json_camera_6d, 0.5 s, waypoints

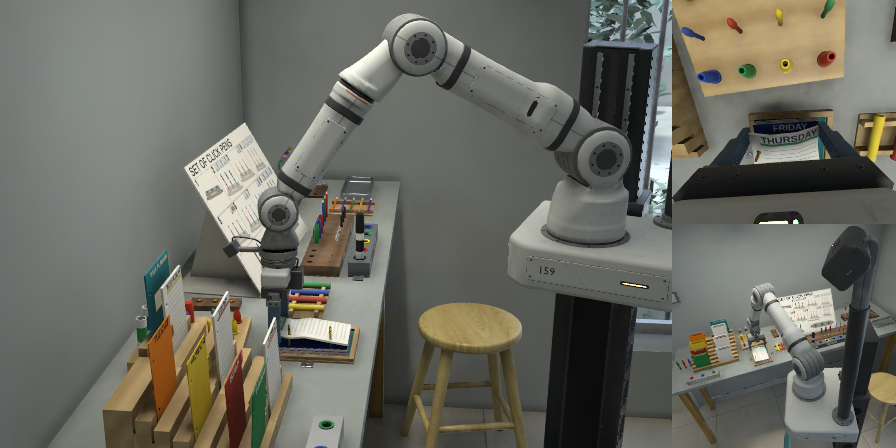R -106 187 1663, -1 96 28, 8 -28 96, 95. Base. Camera 1531, 0 -95 -32
{"arm": {"position": [-0.106, 0.187, 1.663], "rotation": [-0.996, -0.033, 0.078, 0.084, -0.281, 0.956], "gripper": 0.095}, "base": [0.000, 0.000, 0.000]}

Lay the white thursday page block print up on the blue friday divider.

{"arm": {"position": [-0.106, 0.187, 1.663], "rotation": [-0.996, -0.034, 0.078, 0.085, -0.281, 0.956], "gripper": 0.110}, "base": [0.000, 0.000, 0.000]}
